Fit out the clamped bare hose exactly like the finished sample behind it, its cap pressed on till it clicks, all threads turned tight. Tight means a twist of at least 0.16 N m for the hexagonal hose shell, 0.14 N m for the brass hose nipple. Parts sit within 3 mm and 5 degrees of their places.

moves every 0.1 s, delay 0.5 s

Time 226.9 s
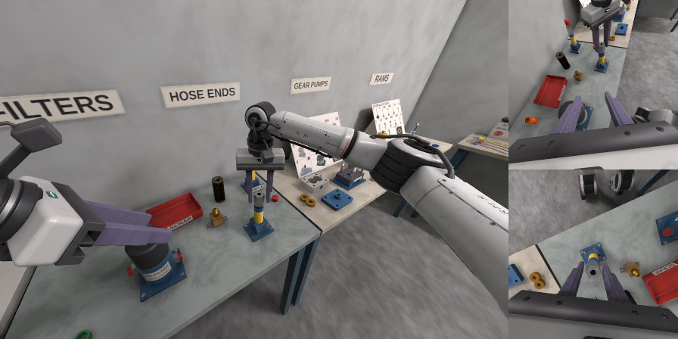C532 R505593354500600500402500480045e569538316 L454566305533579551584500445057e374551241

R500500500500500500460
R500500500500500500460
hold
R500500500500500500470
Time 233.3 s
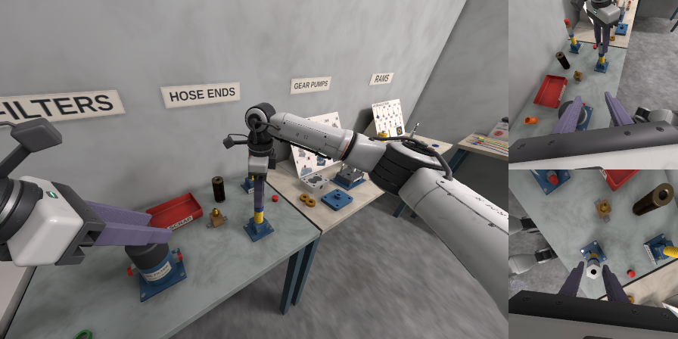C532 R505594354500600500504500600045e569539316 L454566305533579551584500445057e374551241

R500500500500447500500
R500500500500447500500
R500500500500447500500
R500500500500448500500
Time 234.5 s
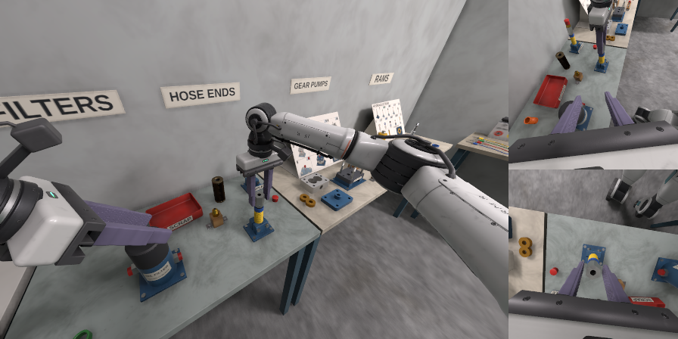C532 R505594354500600500416500446045e569538316 L454566305533579551584500445057e374551241

hold
R500500500
R500500500500512500500
R500500500500533500500
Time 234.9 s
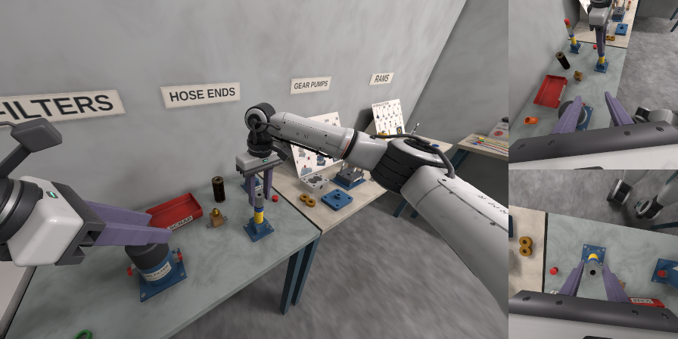C532 R505594354500600500416500446037e569538316 L454566305533579551584500445057e374551241

R500500500500548500500
R500500500500552500500
R500500500500553500500
R500500500500553500500
R501500500500553500500
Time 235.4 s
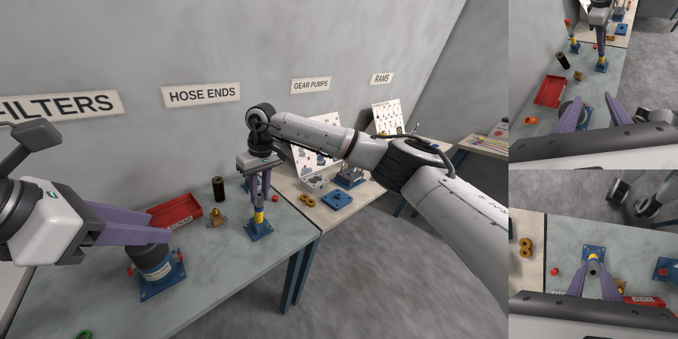C532 R505594354500600500412500452030e569538316 L454566305533579551584500445057e374551241

R501500500500553500500
R501500500500553500500
R501500500500553500500
R501500500500553500500
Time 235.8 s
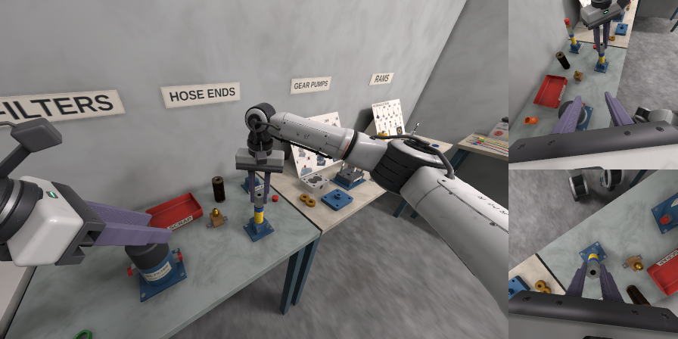C532 R505594354500600500403500526030e569539316 L454566305533579551584500445057e374551241

R501500499500553500500
R501500499500553500500
R501500499500553500500
R501500499500553500500
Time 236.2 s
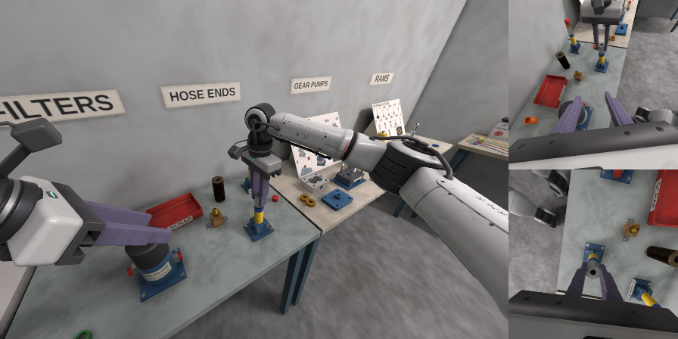C532 R505594354500600500452500587030e569539316 L454566305534579551584500445057e374551240

R501500499500553500500
R501500498500553500500
R501500498500553500500
R501500498500553500500
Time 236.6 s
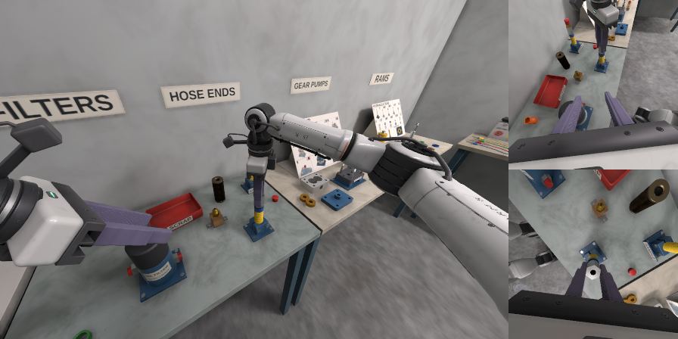C532 R505594354500600500530500596030e569540316 L454566305534579551584500445057e374551240

R501500498500552500500
R501500498500552500500
R500500498500553500500
R500500498500553500500
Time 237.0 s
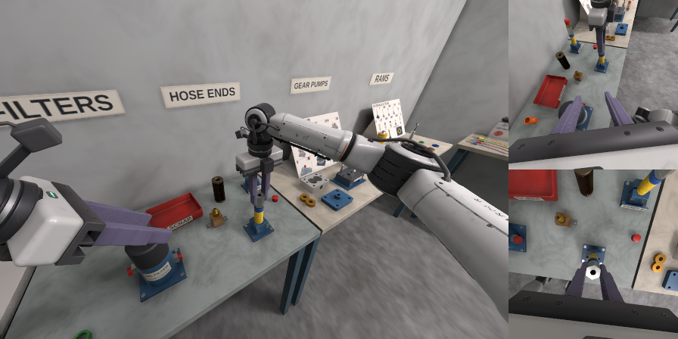C532 R505594354500600500590500545030e569540316 L454566305533579551584500445057e374551240

R500500498500553500500
R500500498500553500500
R500500499500553500500
R500500499500540500500
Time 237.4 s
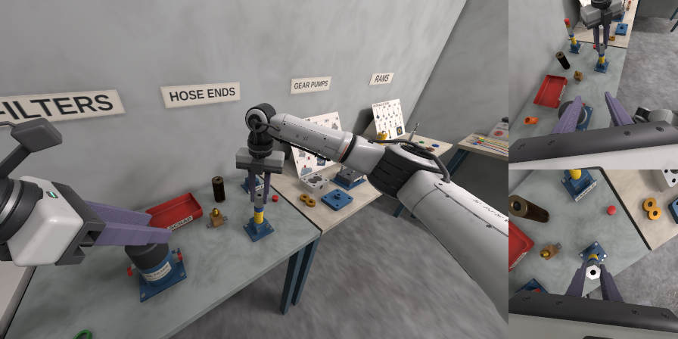C532 R505595354500600500594500467030e569541316 L454566305533579551584500445057e374551240

R500500499500519500500
hold
hold
R500500499500500500515
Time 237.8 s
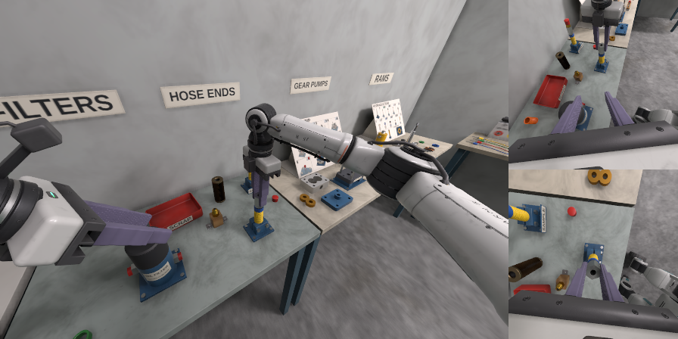C532 R505595354500600500541500409030e569542316 L454566305533579551584500445057e374551240

hold
hold
hold
hold
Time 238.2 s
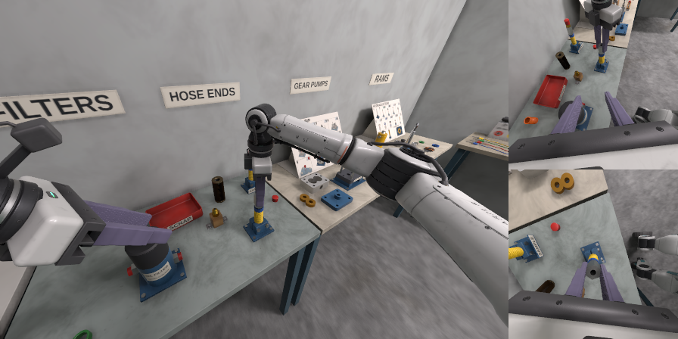C532 R505595354500600500505500400030e569542316 L454566305533579551584500445057e374551240

hold
R500500500500496500500
R500500500500479500500
R500500500500460500500
R500500500500452500500
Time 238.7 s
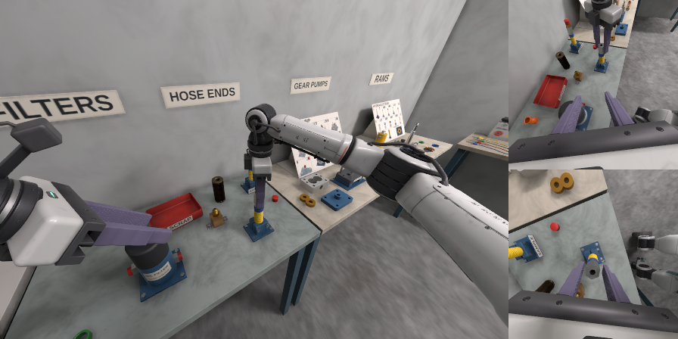C532 R505595354500600500505500400045e569542316 L454566305533579551584500445057e374551241

R500500501500450500500
R500500501500450500500
R499500500500450500500
R499500500500450500500
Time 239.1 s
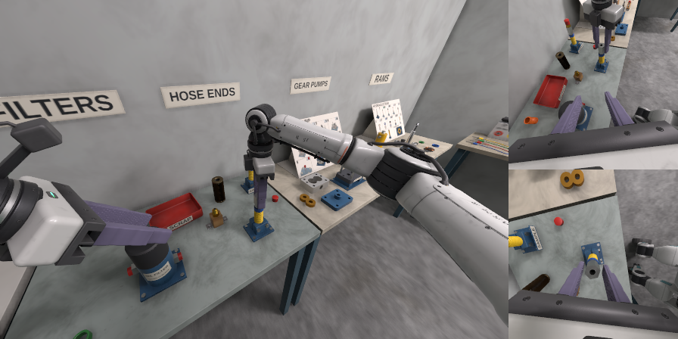C532 R505595354500600500527500404045e569542316 L454566305533579551584500445057e374551241

R500499500500450500500
R500500500500450501500
R500500500500450501500
R501500500500450500500
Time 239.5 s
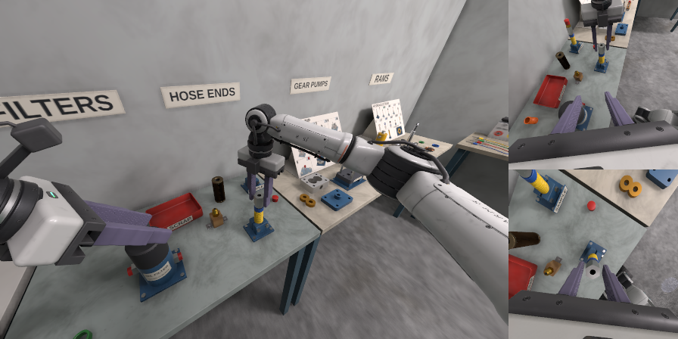C532 R505595354500600500586500448045e569542316 L454566305533579551584500445057e374551241

R500500500500450500500
R500500500500451500500
R500500500500451500500
R500500500500450500500
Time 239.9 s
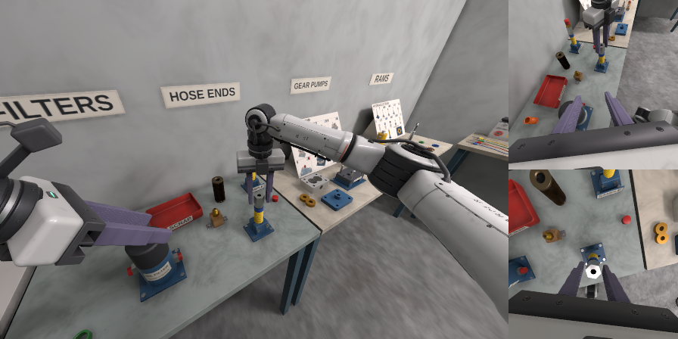C532 R505595354500600500595501531045e569541316 L454566305533579551584500445057e374551241

R500500500500450500500
R500500500500450500500
R500500500500450500500
R500500500500450500500
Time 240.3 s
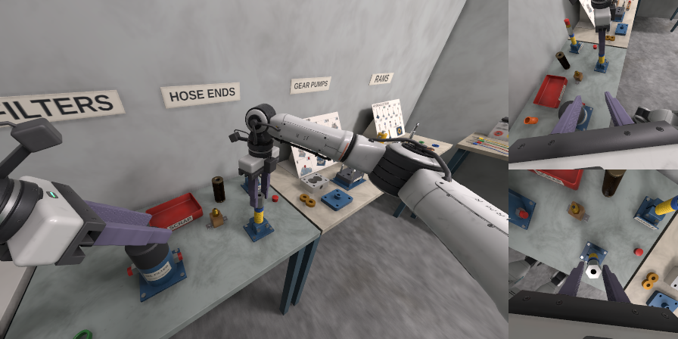C532 R505595354500600500556500583045e569540316 L454566305533579551584500445057e374551241

R500500500500450500500
R500500500500450500500
R500500500500454500500
R500500500500471500500
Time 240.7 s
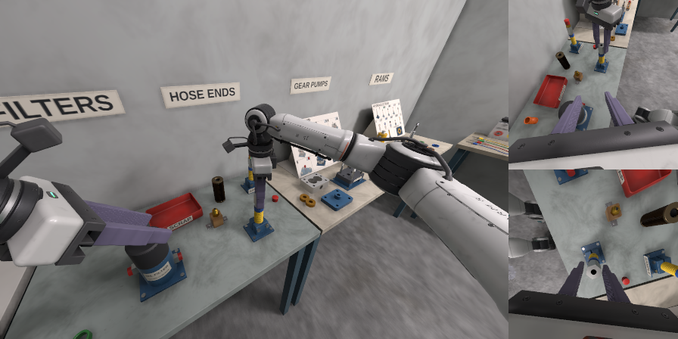C532 R505595354500600500483500599045e569540316 L454566305533579551584500445057e374551241

hold
hold
R500500500500500500460
R500500500500500500460
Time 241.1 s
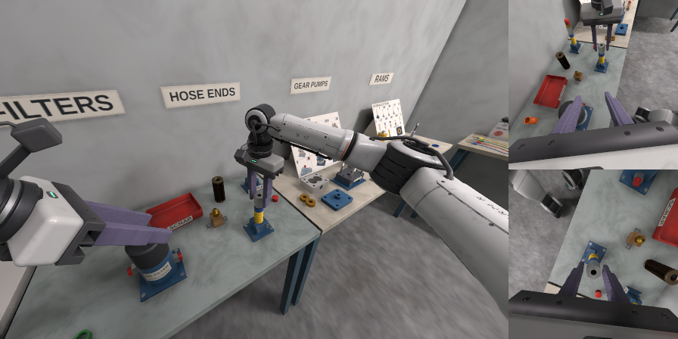C532 R505595354500600500420500560045e569539316 L454566305533579551584500445057e374551241

R500500500500500500460
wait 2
R501500500499500500470
R501500500500504500500
R501500500500522500500
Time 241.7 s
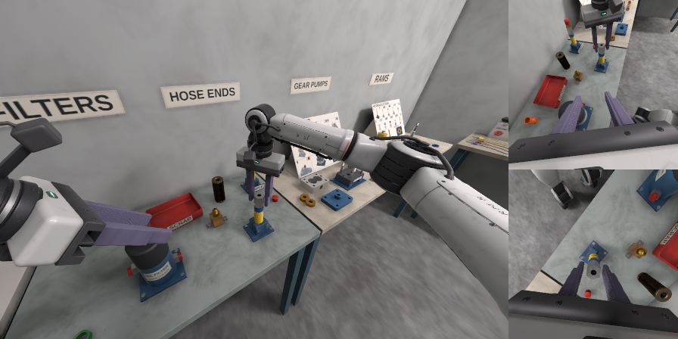C532 R505595354500600500411500545045e569539316 L454566305533579551584500445057e374551241

R501500500500542500500
R501500500500551500500
R501500499500552500500
R501500499500552500500
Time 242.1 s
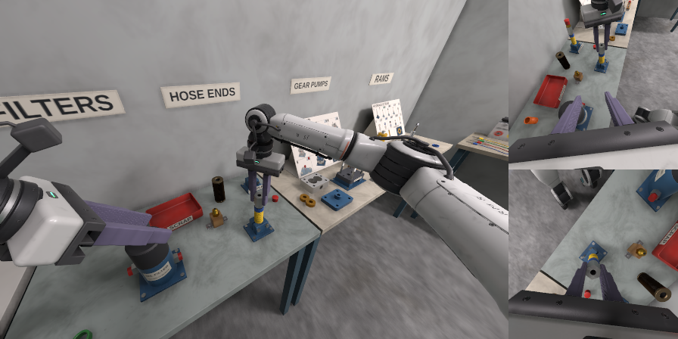C532 R505595354500600500411500546030e569539316 L454566305533579551584500445057e374551241

R501500499500553500500
R501500499500553500500
R501500499500552500500
R501500499500552500500
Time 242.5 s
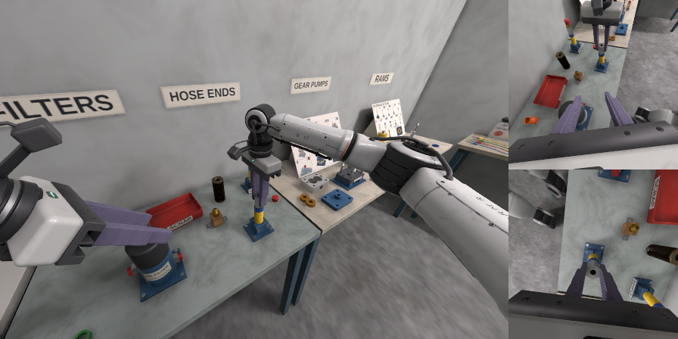C532 R505595354500600500462500593030e569539316 L454566305534579551584500445057e374551240

R501500499500553500500
R501500499500553500500
R501500499500552500500
R501500499500552500500
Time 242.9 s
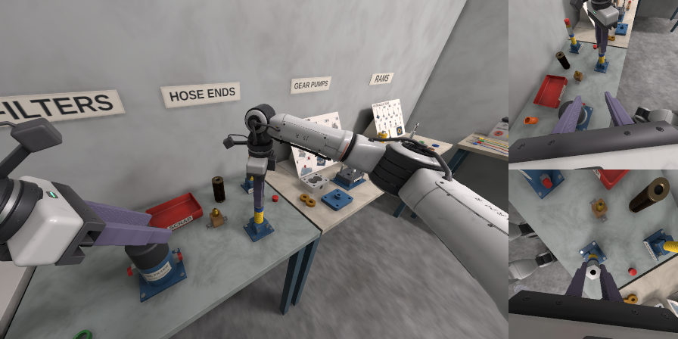C532 R505595354500600500530500595030e569540316 L454566305534579551584500445057e374551240

R501500498500553500500
R501500498500553500500
R500500498500552500500
R500500498500552500500
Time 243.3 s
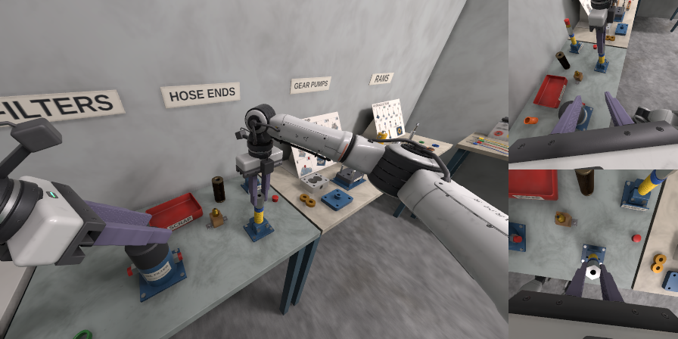C532 R505595354500600500589500546030e569540316 L454566305533579551584500445057e374551240

R500500499500553500500
R500500499500553500500
R500500499500550500500
R500500499500541500500
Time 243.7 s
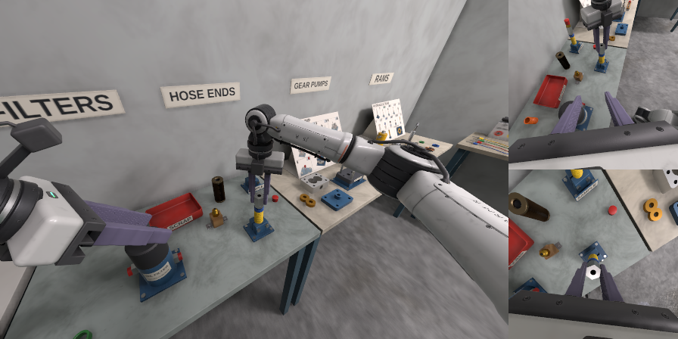C532 R505595354500600500595500469030e569541316 L454566305533579551584500445057e374551240

R500500499500531500500
R500500499500522500500
R500500499500515500500
R500500499500509500500
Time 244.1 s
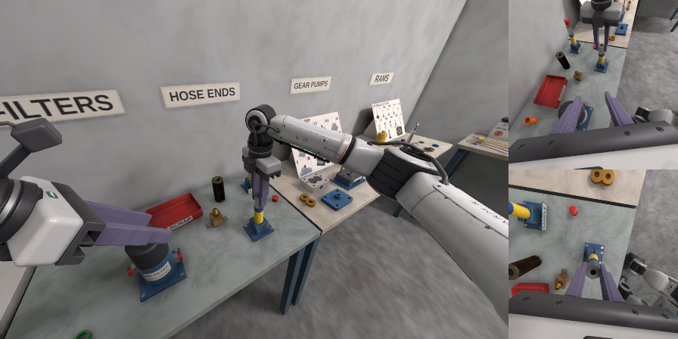C532 R505595354500600500545500410030e568542316 L454566305533579551584500445057e374551240

hold
hold
R500500499500503500518
hold
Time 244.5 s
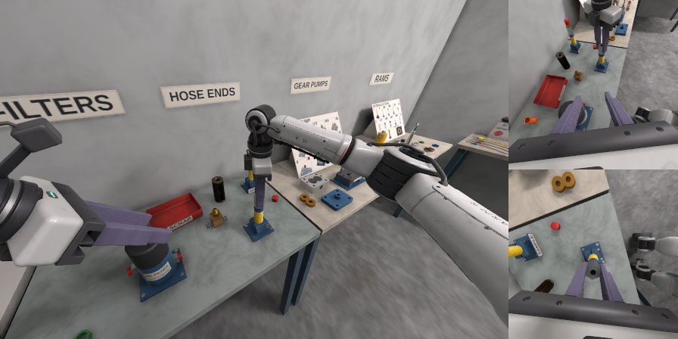C532 R505595354500600500504500400030e568543316 L454566305533579551584500445057e374551240

hold
hold
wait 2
R500500500500497500500
R500500500500480500500
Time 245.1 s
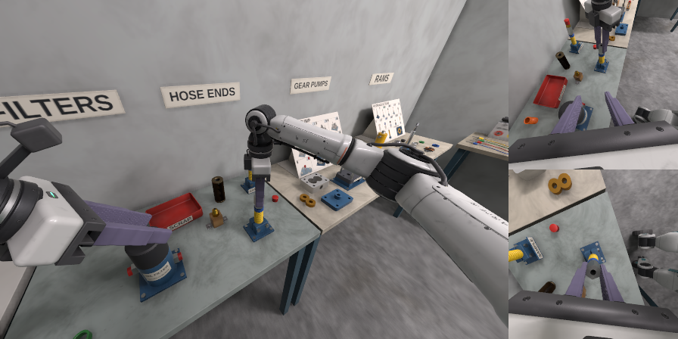C532 R505595354500600500502500400030e568543316 L454566305533579551584500445057e374551240

R500500500500463500500
R500500501500456500500
R500500501500454500500
R500500500500453500500
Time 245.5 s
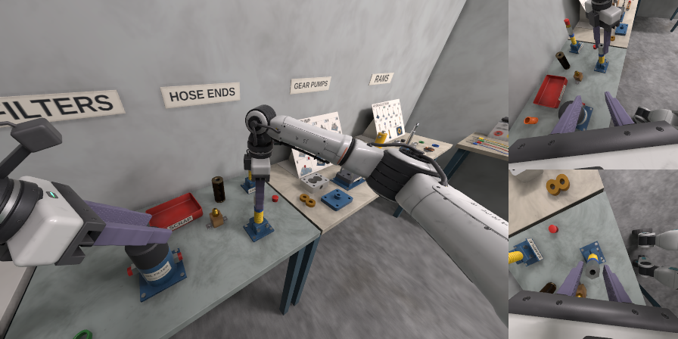C532 R505595354500600500500500400048e569543316 L454566305533579551584500445057e374551241

R500500500500453500500
R500500500500454500500
R500499500500454500500
R500499500500453500500
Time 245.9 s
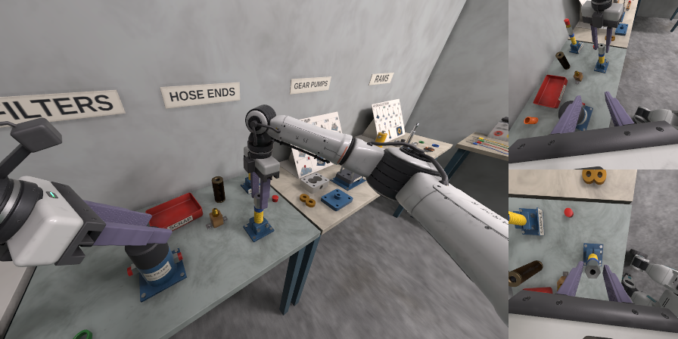C532 R505595354500600500552500415048e569542316 L454566305533579551584500445057e374551241

R500499499500457500500
R501495494500474500500
R502489488501490501500
R498481481503497502500
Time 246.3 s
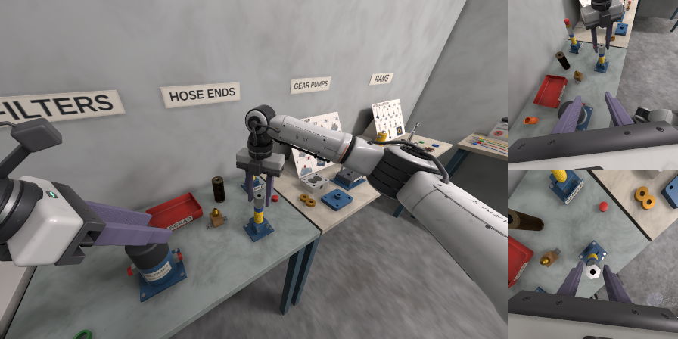C532 R505595354500600500595500469048e569542316 L454566305533579551584500445057e374551241

R491477478506497502500e508489499
R479482485509495503500e502483499
R468491496511494505500
R461500506512493505500
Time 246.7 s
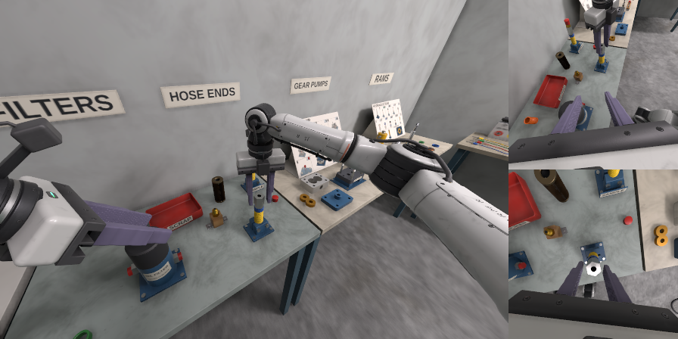C532 R506594352500600500598500519048e569541316 L454566305534579551584500445057e374551240

R458506513514492506500
R459511517514491506500
R461514519514491506500
R463519520515492506500
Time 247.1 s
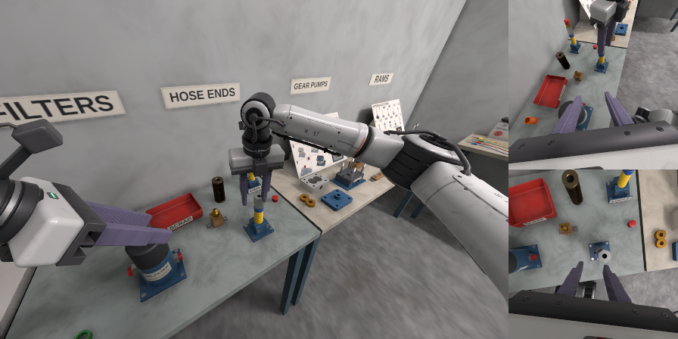C532 R499586345495599512597501526048e573536316 L454567305533579551583500445057e374551241

R466522520515492507500
R473525518514492506500
R482526515513493505500
R490521509509495504500
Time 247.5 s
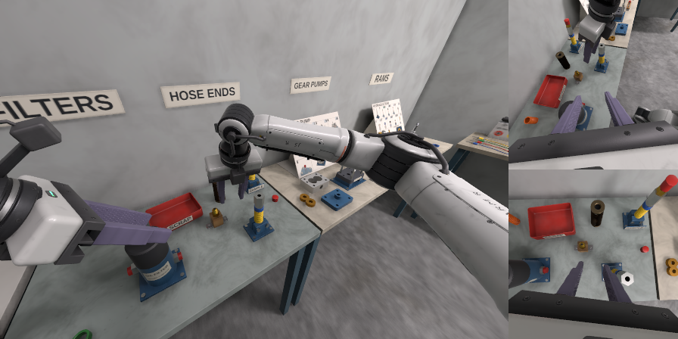C532 R481588351485594530592503538048e565536317 L454566305533579551584500445057e374551241

R497514504506497503500
R499507501
hold
hold
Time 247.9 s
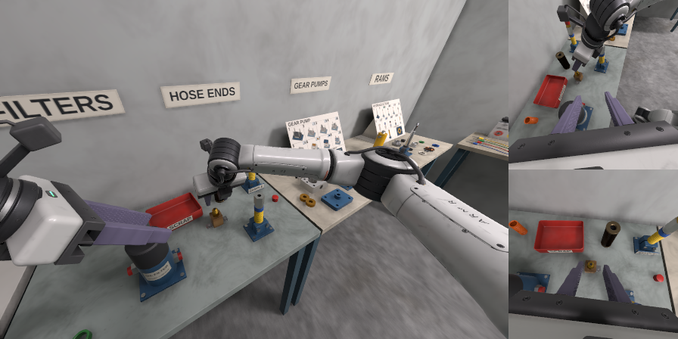C532 R468598359473584547587501549048e561543317 L454566305533579551584500445057e374551241

hold
hold
hold
hold
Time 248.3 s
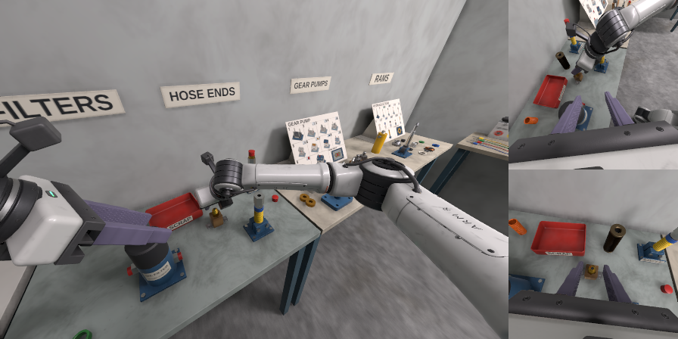C532 R466603361468579552585500553048e562548316 L454566305533579551584500445057e374551241

R500508502
R498516504
R497523505
R496525505
R497521504
R498513502
R500506501
R500501501
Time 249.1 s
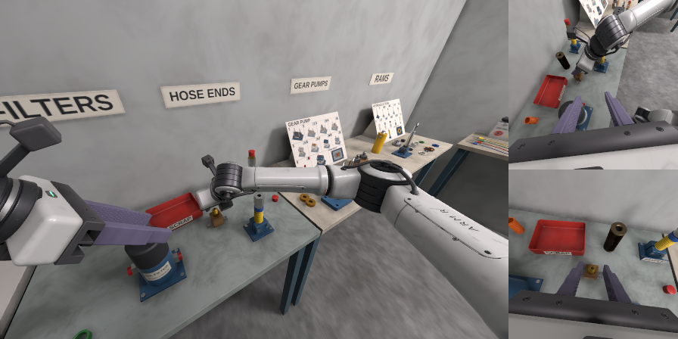C532 R466607362468579552585500553048e561550316 L454566305533579551584500445057e374551241

hold
R500499500500500500460
R500499500500500500460
R500500500500500500460
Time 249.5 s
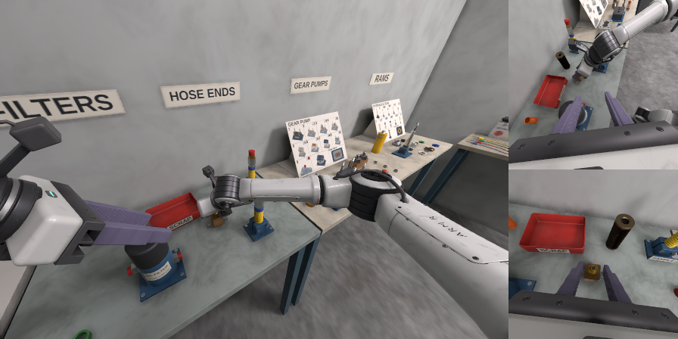C532 R464616363468580552585500553048e559554315 L454566305533579551584500445057e374551241

hold
R500500500500500500467
hold
hold
hold
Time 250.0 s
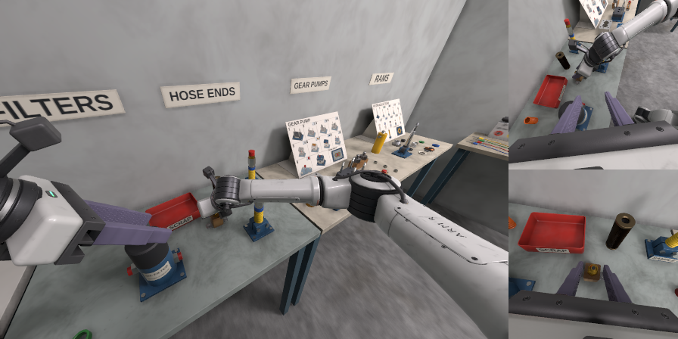C532 R464616364468579552585500553048e559554315 L454566305533579551584500445057e374551241

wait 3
R500493500
R500485500
R500478500
R501475500
R503471500e505482502
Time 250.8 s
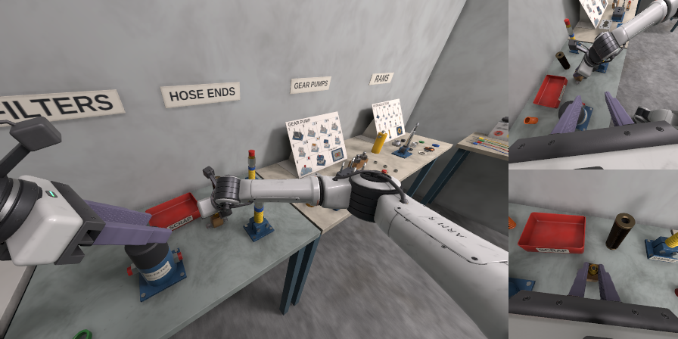C532 R464616364468579552585500553023e559555315 L454566305533579551584500445057e374551241

R507468499
R516464498
R525462498
R531462497
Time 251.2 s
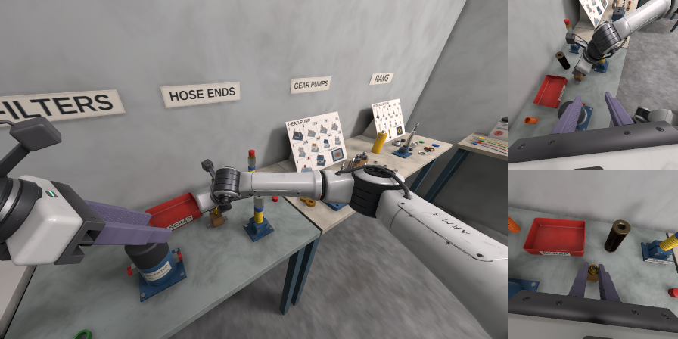C532 R465609363468579552585500553023e560552316 L454566305533579551584500445057e374551241

R534464496
R536466495
R538469495
R538476495
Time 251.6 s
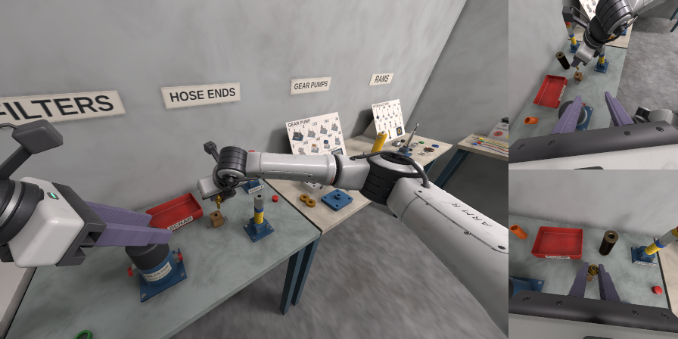C532 R470595363468579552585500553023e564545317 L454567305534579551584500445057e374551240

R535482495
R526490497
R517496498
R508499499e508495496
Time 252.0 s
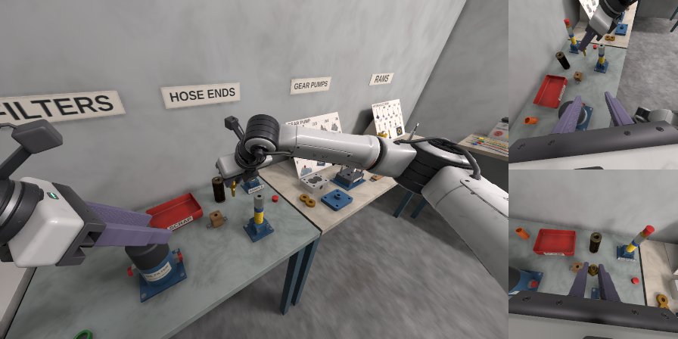C532 R485579361468579552585500553023e578538315 L454567305534579551583500445057e374551240

Re504495498
hold
hold
hold
